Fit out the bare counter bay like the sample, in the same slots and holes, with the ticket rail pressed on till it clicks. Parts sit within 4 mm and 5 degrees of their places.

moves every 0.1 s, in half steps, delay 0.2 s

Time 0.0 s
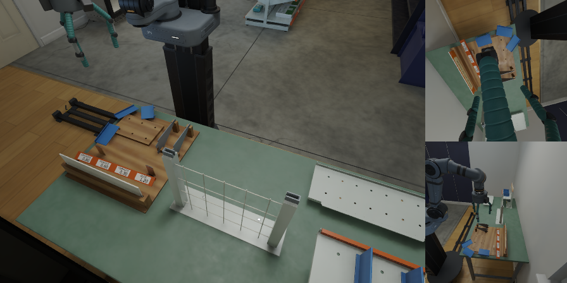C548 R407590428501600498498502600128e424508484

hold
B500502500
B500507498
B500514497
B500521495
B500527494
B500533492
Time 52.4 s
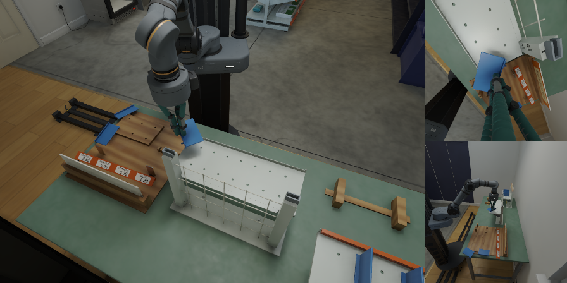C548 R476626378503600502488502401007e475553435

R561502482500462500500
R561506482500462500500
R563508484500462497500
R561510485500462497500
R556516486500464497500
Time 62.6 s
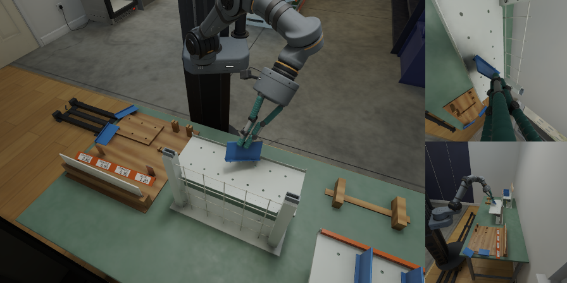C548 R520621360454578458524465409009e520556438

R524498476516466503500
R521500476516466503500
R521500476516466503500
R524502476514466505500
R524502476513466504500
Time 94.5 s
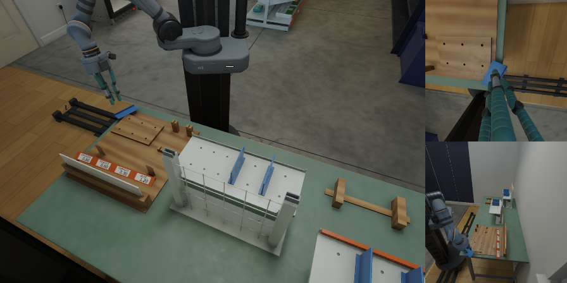C548 R387666466517597480405511472026e411552494

R496520502503508500500
R500506500
hold
hold
hold
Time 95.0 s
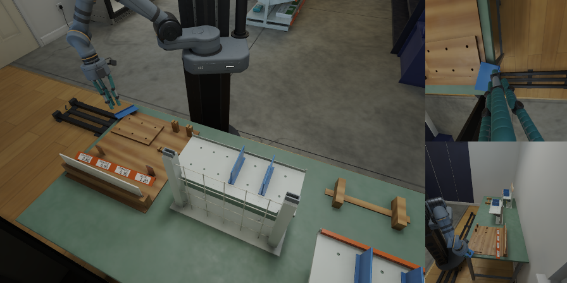C548 R385672467517597481403513479026e407555494

hold
R510512507493502499500
R519526512487504499500
R521536513487504499500
R517538505490502499500
R513536498
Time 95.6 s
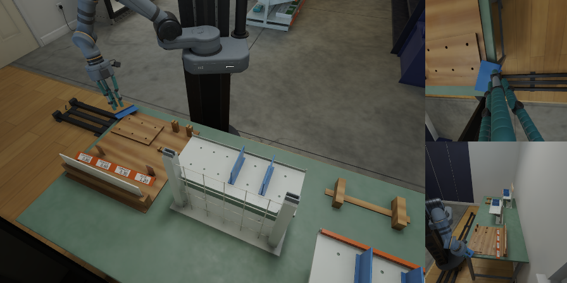C548 R388677469517595474403512481026e404557497

R508528494
R504514496
R503510497500500500475
hold
hold
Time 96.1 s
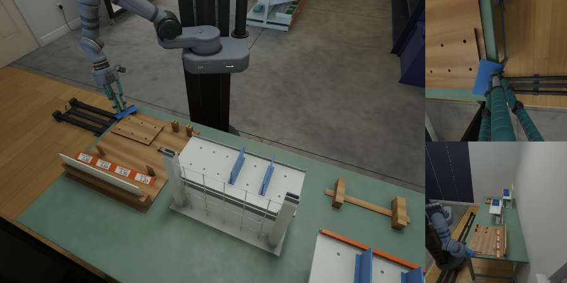C548 R390682469518594472403512481025e401560497

hold
R496508496
hold
hold
hold
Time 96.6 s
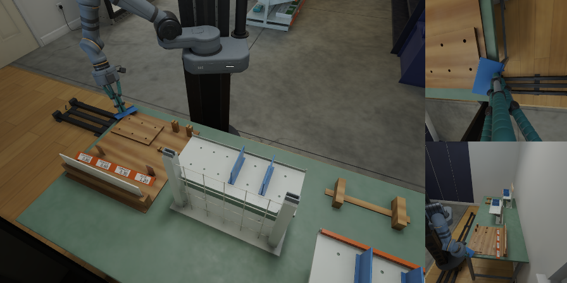C548 R391682468518594472403513481008e401560497

R497502497
R497490497
R499478499
R503472500
R501474501
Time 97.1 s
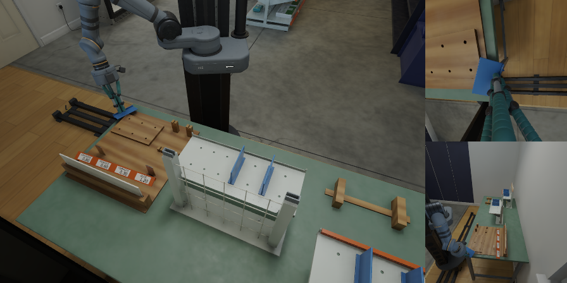C548 R390680468517594472403512480007e403558497

R500486500
R500496500501500499500
hold
hold
R507478493500492503500
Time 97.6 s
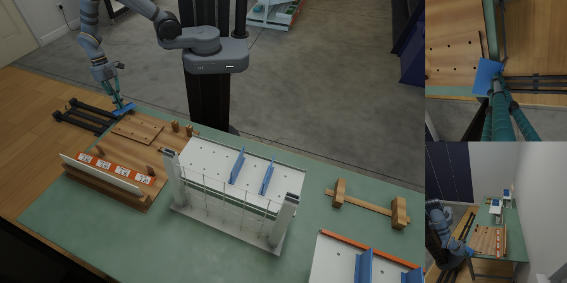C548 R390677468517594472403512481007e405556497

R516456485500484506500
R534442471500476508500
R547436456499470510500
R558438447499466510500
R563442444500466508500
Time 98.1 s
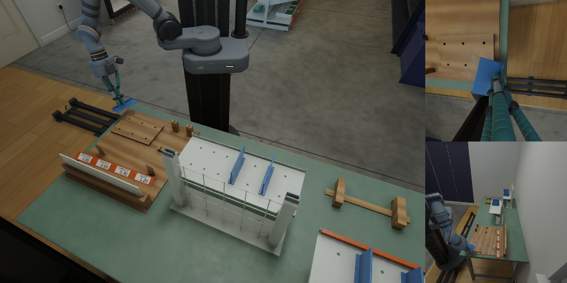C548 R397665462515596475407506465007e417548495

R568446442500466508500
R569448441502466510500
R569452438502464510500
R572454438502464507500
R572454438500466506500
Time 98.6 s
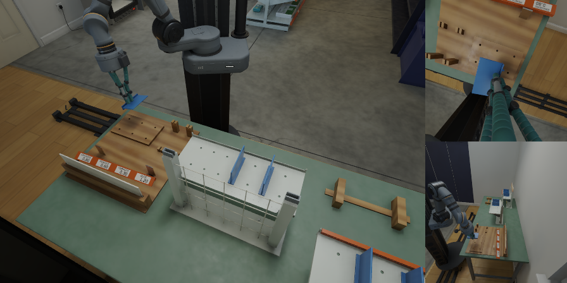C548 R413651448513597480421498439007e435540490

R570456437502466507500
R570458437502464507500
R571458435502464507500
R573460436500464506500
R573462436500466506500
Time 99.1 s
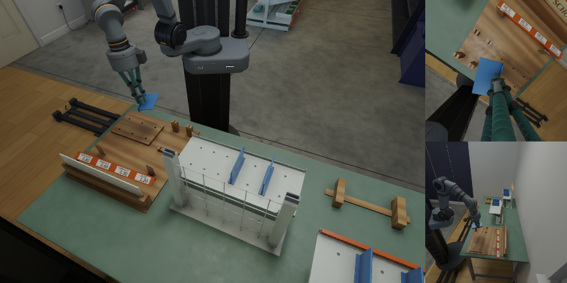C548 R433639431511598486446494416007e450538485

R573462436500466506500
R574462435503464505500
R574466435503464505500
R574468435502464504500
R574470435502464504500
